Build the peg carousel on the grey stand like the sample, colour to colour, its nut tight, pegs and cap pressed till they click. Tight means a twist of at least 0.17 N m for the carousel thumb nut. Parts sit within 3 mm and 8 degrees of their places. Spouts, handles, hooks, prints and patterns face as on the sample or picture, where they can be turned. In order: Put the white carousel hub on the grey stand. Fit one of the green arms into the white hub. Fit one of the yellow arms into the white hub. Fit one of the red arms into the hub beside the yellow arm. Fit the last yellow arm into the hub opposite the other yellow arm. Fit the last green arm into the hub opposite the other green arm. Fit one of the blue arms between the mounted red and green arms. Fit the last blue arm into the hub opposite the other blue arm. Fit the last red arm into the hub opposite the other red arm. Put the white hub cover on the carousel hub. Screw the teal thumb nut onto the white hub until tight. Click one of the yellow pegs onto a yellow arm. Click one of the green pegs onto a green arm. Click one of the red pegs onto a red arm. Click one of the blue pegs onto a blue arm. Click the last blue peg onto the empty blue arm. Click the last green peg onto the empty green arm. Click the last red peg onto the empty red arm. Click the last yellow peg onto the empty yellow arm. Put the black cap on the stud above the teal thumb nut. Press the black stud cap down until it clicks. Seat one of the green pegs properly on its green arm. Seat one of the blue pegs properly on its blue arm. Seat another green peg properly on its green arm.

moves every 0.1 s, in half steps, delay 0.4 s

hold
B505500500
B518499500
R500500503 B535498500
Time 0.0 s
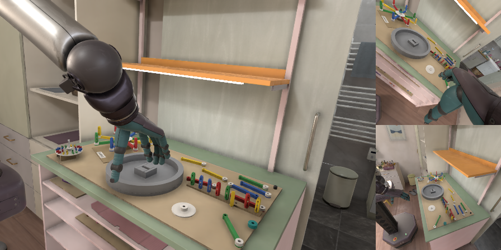C515 R477555368500600500549500587096t515488623i521606624m504606625r487607622l472604602e396457364

B546497500
B546497500
B535498501
B517499500
hold
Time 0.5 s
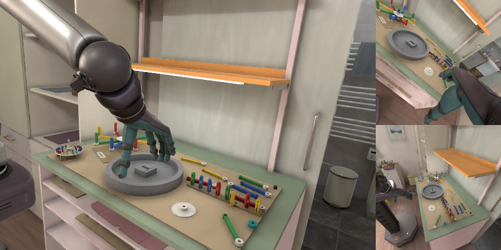C515 R481555375500600500549500587096t515488623i521606624m504606625r487607622l472604602e399457370

hold
hold
hold
hold
hold
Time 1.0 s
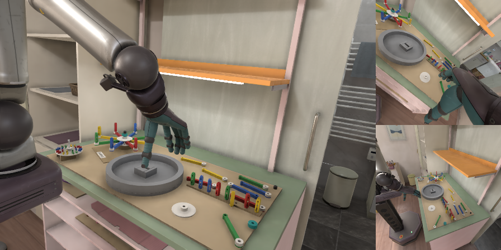C515 R488555386500600500549500587096t515488623i521606624m504606625r487607622l472604602e407457382

hold
hold
hold
hold
hold
Rm500499500
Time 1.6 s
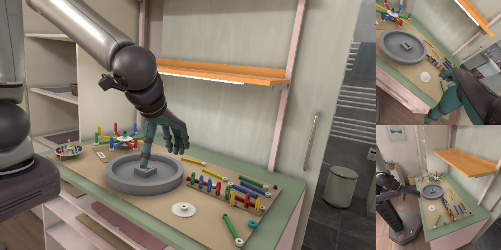C515 R488555386500600500549500587096t515488623i521606624m504606625r487607622l472604602e407457382

Ri498500500m500485500r500492501l500499501
Ri496500500m500453485r500462496l502480507
Ri495500500m501444465r502437471l505448499
Rm502457453r502445450l507437472
Ri498500500m502481463r502472451l505457452
Rr501495472
Rl500500481
Rr500501497
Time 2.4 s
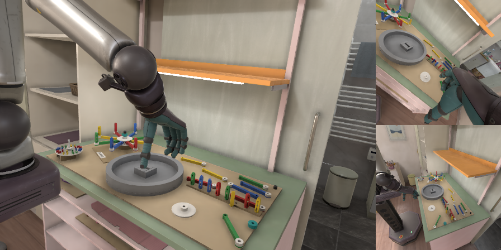C515 R488555386500600500549500587077t515488623i517605624m505554602r488554607l475568608e407457382

R496500505500498500500t500511501i499489501r500500498l501500498
R489500509500496500500
R474500528500486500500t500514501i500487501
R449500554500474500500t500512500i500487500
R423498584501460498500t500513500i500487500
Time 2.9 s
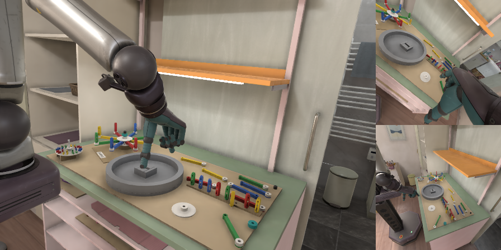C515 R488555386500600500549500587071t515488623i516605624m506543575r490541567l478539561e407457382

R400498607503450500500t500513500i500488500
R387498619503442500500t500512500i500488500
R382500625503440500500t500511500i500488500
R382500625503438500500t500509500i500488500
R382500625503438500500t500509500i500495500
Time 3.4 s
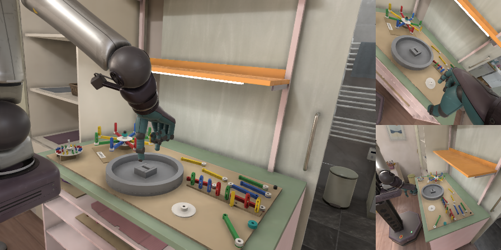C515 R479555395500600500534500594039t515509624i515583625m506543575r490540566l479539560e402457384

R382500625503438503500t500507500i500495500
R382500625503438503500t501509498i502489497m500500499r500500499l500500499
R382498625503438503500t500503500i500497500
R381498627504438501500t501512497i502488497m500500498r500500499
R381498627504438501500t500497500i499504501m500500501r500500501
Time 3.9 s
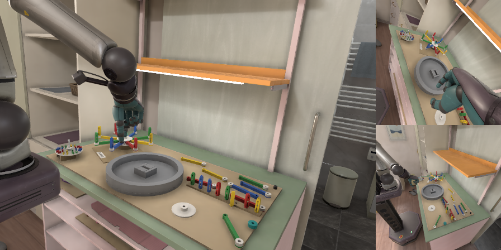C515 R455555421501600502491499600017t515524625i515568625m506543575r490540566l479539560e389456387

R381500627503438503500t500497501i499504501m500500501r500500501
R382502628503438503500t499494502
R382504628503440503500
R382520628503438503500e626506547
R382542628503438503500
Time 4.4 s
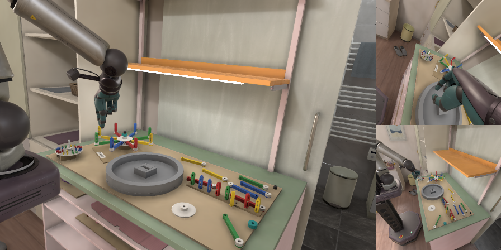C515 R430555448499600503449497586005t516532623i516560624m506543574r490540566l479539559e386457384

R384568629505438504500
R384592632505440504500
R381608632503440503500
R379618631503440503500
R385616625503442503500
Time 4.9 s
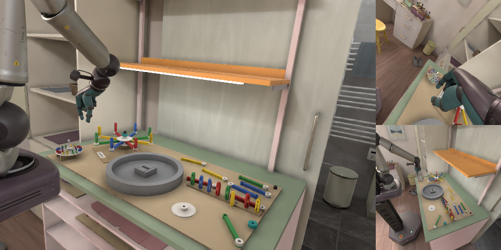C515 R406559474497600502417496555012t515528625i515565625m506543574r490540566l479539559e406457391

R395610613503446503500
R417588587502458501500
R445562558502472501500
R471532531
R490512512502494501500
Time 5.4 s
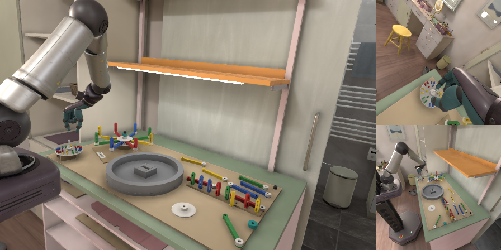C515 R382581500494600500401494515012t515528625i515565625m506543574r490540566l479539559e431476427

R497502503
hold
hold
hold
hold
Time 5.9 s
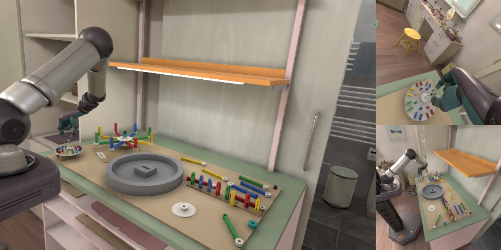C515 R372591511493600500400493498012t515528625i515565625m506543574r490540566l479539559e429491447

hold
hold
hold
R502496494
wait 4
R508494488
R513490482501500498500
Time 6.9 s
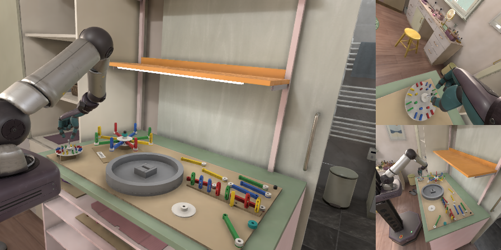C515 R372591510493600500400493498012t515528625i515565625m506543574r490540566l479539559e429491447

R514490480
hold
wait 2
R500514497t500507500i500495500
R500528497
R500536497t500507500i500494500
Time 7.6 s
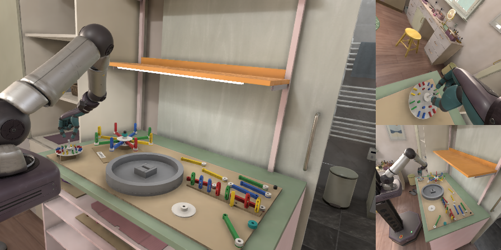C515 R374590508493600500400493498012t515528625i515565625m506543574r490540566l479539559e430489445

R501532498t500506500i501494500
R501522498t500505500i501495500
R503514497t500506500i501494500
Rt500506500i501494500
Rt500504499i500496499r500500499
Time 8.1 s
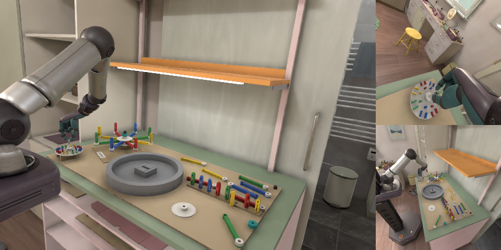C515 R374594508493600500400493498003t515534625i515561626m506543574r490540566l479539559e430491446

Rt501508496i501492496m500500498r500500498l500501499
Rt501512495i502487494m500500497r500500497l501500497
Rt502515494i503487493m500500497r500500497l501501497
Rt501509496i501492496m500500497r500500497
R500494497t501505498i501496498m500500497r500500497l501500498
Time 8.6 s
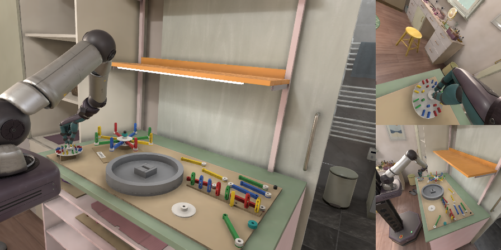C515 R374597508493600500400493498000t515539626i516556627m506543574r490540566l479539559e431493447

R500484497t501503499i500498499m500500497r500500497l500500498e491490498
R500462497t501505499i501496499m500500497r500500497l500500498
R503434497t500501501i499500501m500500505r500500505l500500505
R515414492500506500500
R536412486500516500500i500498501
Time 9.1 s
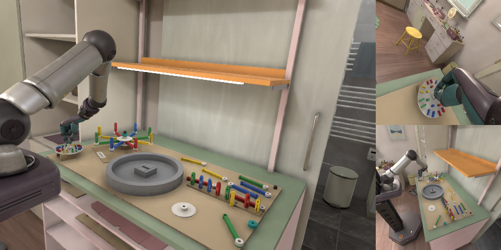C515 R374597508494600500400494498000t515542623i517552624m506543570r490540562l479540556e431493447

R567430474500532500500t501503499i500497499l500500501
R602458461499548502500t502510497i502491497m500500498r500501498l500500498
R630480453499562502500t503516495i503485494m500500497r500500497
R645494445499570502500t501504499i500498499m500500497r500500497l501500497
R650498445500572500500t501502499i499502500m500500497r500500497l500500498e516456398
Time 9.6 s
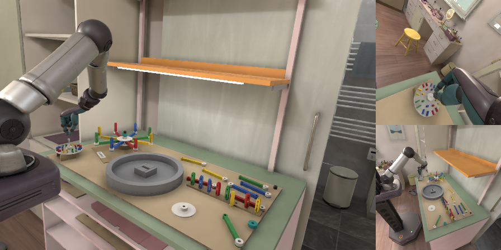C515 R376585508494600501400494501000t514541624i516554626m506543574r490540566l479539560e429485441

R652498443498572499500t501502499i499502500m500500499r500501500l500500499e508460404
R653498444498572499500t501506498i501495498r500501500e502466412
R653498444498574499500m500500499r500501500
R655500443500574500500r500500498l500501499
R655500443500574500500
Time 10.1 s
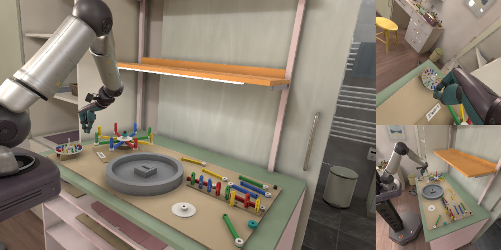C515 R401579499493600503409493542000t514541625i517552626m506543571r490540563l479539557e436475421

R653500444500572500500m500500499
R652502446498572499500i501495499l501500499
R642512448498568499500
R627526453498562499500t501504498
R599536461500548500500
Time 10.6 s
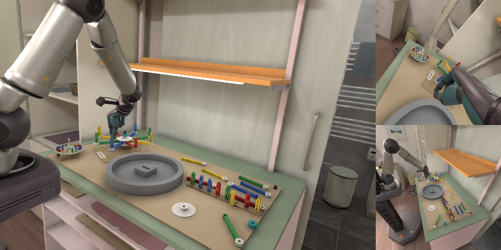C515 R433579488496600505443493582000t514542624i517552625m506544569r490541561l478540556e436469403

R566534475501532498500
R536524486501518498500
hold
hold
Ri500496499
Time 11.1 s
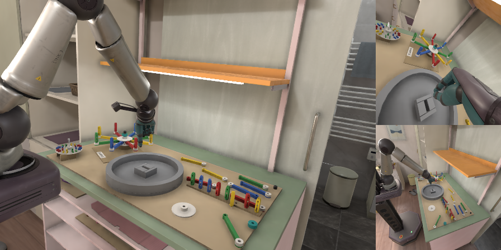C515 R462583478498600506486494599000t514541624i517552626m506544568r490541561l479540555e439469396

hold
Ri501497499
hold
Rt501505499
Rt501504498i500499499
Rt501504499m500500501l500500501
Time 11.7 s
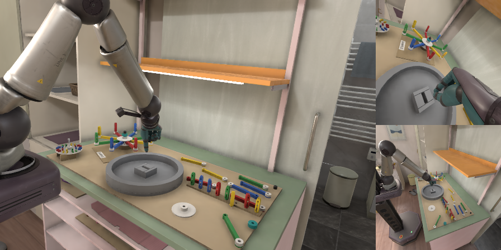C515 R466586477499600506494493600000t514541624i517551626m506544568r490541561l479540555e442471395

Rt501503499i500501500r500500501
Ri500501500m500500502r500500502l500499502
Rm500500502
Ri500502500
Rm500500501r500500501
R497498497m500500501l500500501
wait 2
R498500499t501503498
hold
Rt501504498
Rt500505499i500500499m500500499r500500499l501500499
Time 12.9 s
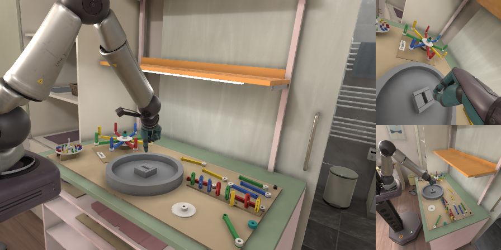C515 R466586476499600506494493600000t514539624i518550625m506543572r490541563l478539558e442471395

R494498500500498500500t500504499i500501500
R487498502500494500500t500497500i499508501m500500501r500500501l501500500
R464498511500484500500t500489500i498519503m500500503l500500502
R431498525500468500500t501486500i499521502r500500502e493498523
R392498539500450500500t501489500i498516500r500500502l500500502
R362498550500436500500t501495500i499506498
R343500557500428500500
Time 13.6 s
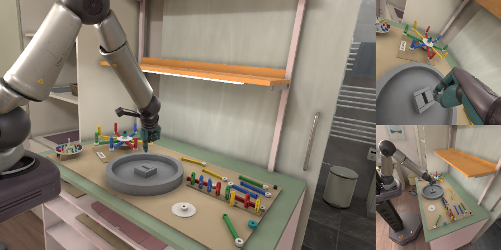C515 R465586477499600506493494600000t513538624i518550625m506543571r490541563l479539557e442471395

R336500559500424500500t500501500i499500499
R334498561500422500500
R333498559502422501500
R333498559502422501500e483526593
R333498559502424501500t500501500e475532603
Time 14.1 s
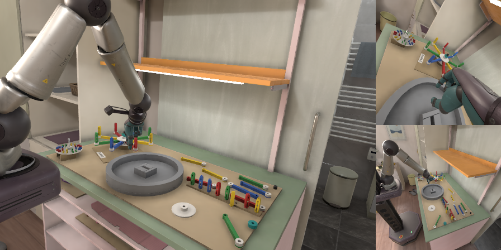C515 R444586485497600505460494591016t515525624i516568626m506544574r491541566l479539560e441471402

R334498561502424501500e466538610
R334498561502424501500
R341502559502426501500
R351508554500430500500
R378516543500444500500
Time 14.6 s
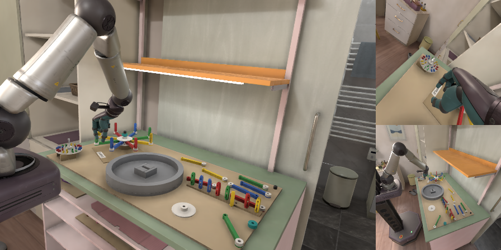C515 R410586498495600503417494556014t515526624i515568625m506544574r491541566l479539560e438476420

R417520529500462500500
R456520515502478501500
R483512504
hold
hold
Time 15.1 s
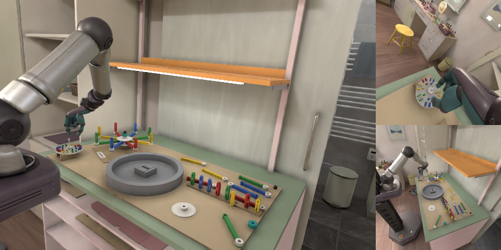C515 R378587510493600500401493508014t515527624i515568625m506544574r491541566l479539560e429487442

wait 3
R500498497
hold
hold
R501514498t501503501i500497501
R503530500
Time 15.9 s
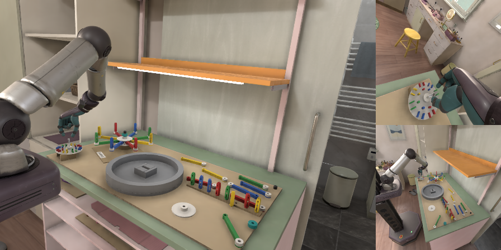C515 R372590512493600500400493498014t515527624i515568625m506544574r491541566l479539560e427491448

R503538500i500496500
R501534498t500501500
R500524497t500505499i501493498m500500499l500500499
R500514497t500503500i500499500m500500501l500499500
Rt500505499i500496499m500500499l500500499
R501500498t501508498i501492498m500500497r499500497l500501498
Rt500499500i500501500m499500500r499500500l500501500
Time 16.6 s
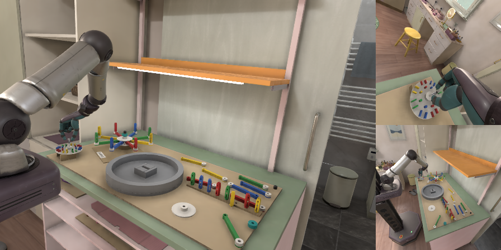C515 R372595513493600500400493498009t515530625i516564626m506544574r491541566l479539560e428494450

Rm500500501r500500501l500500501
Ri499506501r500500502
Rt499498501i499503501m500500501
hold
hold
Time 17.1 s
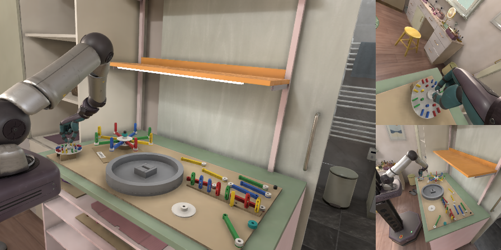C515 R372597513493600500400493498000t516537623i516557624m506543572r490540564l478540558e428495451

R503498497
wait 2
R501498496t500507500i500495500
hold
Rt500507500i501494500
Rt500506500i501494500
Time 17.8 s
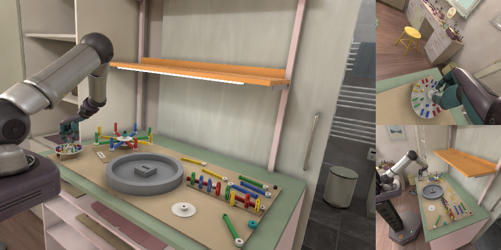C515 R372597513493600500400493498006t515532625i515563626m506543574r490540566l478539559e428495450

Rt500502500
Rt501507497i501494497m500500499
Rt502512495i502488495m500500497r500500497l501500497
Rt502517493i503485493
Rm500500497r500500497
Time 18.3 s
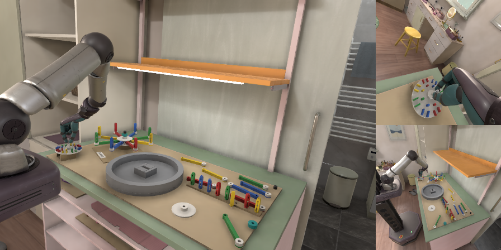C515 R372597512493600500400493498000t515539625i516558627m506543574r490540566l478539559e428495450

Rm500500497r500500497l501501497
Rt502515495m500500497
R500488497t502514495m500500497r500500497
R501476498i501485494m500500497r500500497l500500498
R503446497501502498500
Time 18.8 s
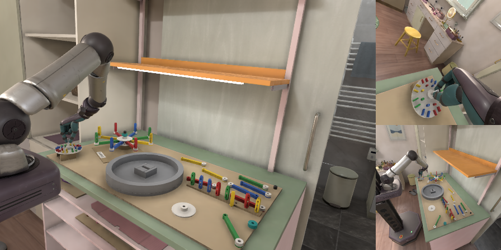C515 R372597512493600500400493498000t515541624i517557626m506544571r490540563l479539557e428495450

R508420494501504498500t503510496i500489496m500500497r500501497l500500498
R527410487500512500500t503507498i501493498m500500497l500501498
R555420476500524500500t503508498m500501498l500501499
R594448462500542500500t503510497i501491497r500501499e525438416
R621472451500556500500t502512496i501489496m500501499e532440401
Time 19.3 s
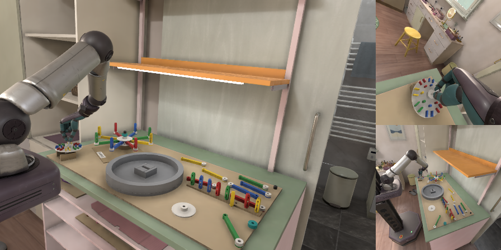C515 R372594512493600500400493498000t514540624i516556625m506544567r490540559l479540553e428493449

R642488442500566500500t503513496i502487496r500501499l500501499e535446395
R651496440499568502500t502514495i502486495m500500499r499501499e532454395
R656498439500570500500t503515494i503485494e526458399
R657500437500570500500e517464404
R657500437500572500500e512468410
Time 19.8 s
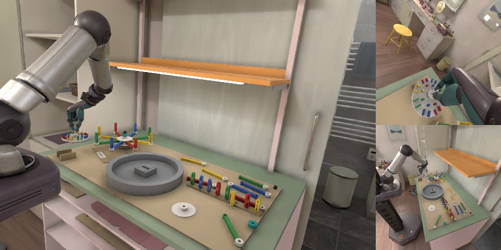C515 R385580508494600502402493518000t515540625i516557626m506545564r490542557l478541552e431480434

R655500436500572500500
R654498437500572500500
R654498437500572500500
R654500440500570500500
R651504440500570500500
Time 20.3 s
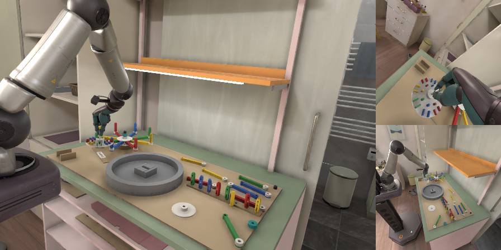C515 R417580496495600505423493563000t516540624i517557626m506545563r490542556l478542551e436472413

R639518445500564497500
R618530451500556497500
R582536465498540499500
R551530478500524500500
R523518488
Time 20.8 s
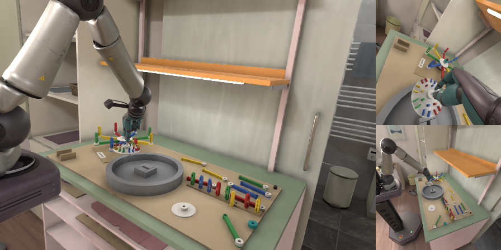C515 R449580483497600507464492593000t516540624i517557626m506545563r490542556l478542551e437468399

hold
hold
hold
hold
hold
